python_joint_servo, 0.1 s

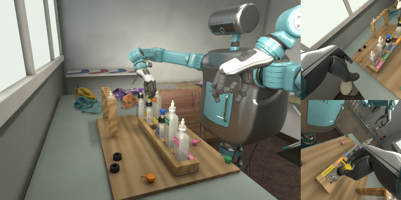R joints 107 50 -96 102 127 -68 -56, 439 -154 194, 0 0 -100, -21 98 0, 17, tips 16 29 124, 25 61 125, 7 61 124. L joints 88 91 -49 120 107 -78 20, 386 347 312, -6 -20 -98, -95 30 0, 25, tips 15 -19 124, 15 -74 125, 7 -44 74. Torso joints 300. Base. Camera 749 745 447, -32 -90 -28, -94 33 2
right.servo_j([1.875, 0.870, -1.672, 1.773, 2.214, -1.187, -0.983])
right.gripper.move(0.017)
right.move_thumb(0.016, 0.029, 0.124)
right.move_index(0.025, 0.061, 0.125)
right.move_middle(0.007, 0.061, 0.124)
left.servo_j([1.535, 1.596, -0.848, 2.102, 1.873, -1.365, 0.344])
left.gripper.move(0.025)
left.move_thumb(0.015, -0.019, 0.124)
left.move_index(0.015, -0.074, 0.125)
left.move_middle(0.007, -0.044, 0.074)
torso.move(0.300)
base.move(0.000, 0.000, 0.000)

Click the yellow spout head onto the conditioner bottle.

right.servo_j([1.905, 0.869, -1.698, 1.771, 2.234, -1.185, -0.989])
right.gripper.move(0.002)
right.move_thumb(0.018, 0.057, 0.113)
right.move_index(0.021, 0.048, 0.120)
right.move_middle(0.006, 0.048, 0.119)
left.servo_j([1.539, 1.593, -0.845, 2.100, 1.875, -1.371, 0.346])
left.move_thumb(0.015, -0.018, 0.124)
torso.move(0.299)
